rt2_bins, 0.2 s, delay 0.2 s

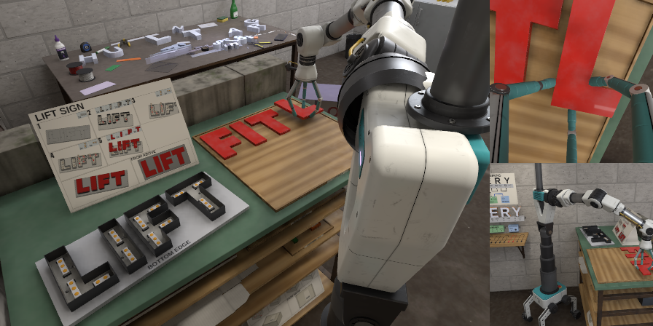R 207 -836 905, 0 0 -100, -81 -59 0, 60, tips 0 -35 198, 32 19 199, -31 19 199. Base. Camera 98 352 1549, 23 -76 -60, -96 -27 -3

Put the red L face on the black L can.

0 141 161 133 128 128 130 190 128 128 128 128 128 128 128 128 128 128 128 128
